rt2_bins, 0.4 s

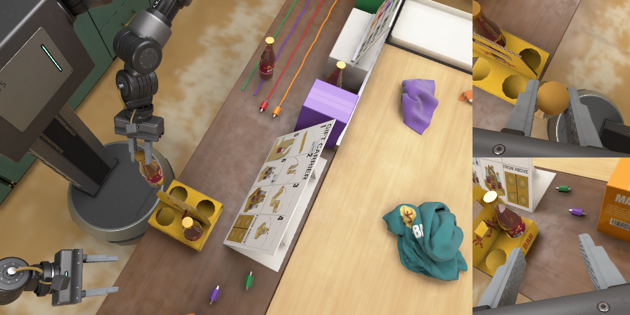R 510 -296 277, 63 43 -64, 57 -82 0, 58. L 418 -18 291, 14 -54 -83, -97 -24 -1, 27. Base. Camera 800 -214 1125, -18 34 -92, 89 45 -1

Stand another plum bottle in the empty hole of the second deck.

0 128 128 128 128 128 128 121 145 67 116 128 128 96 255 128 128 128
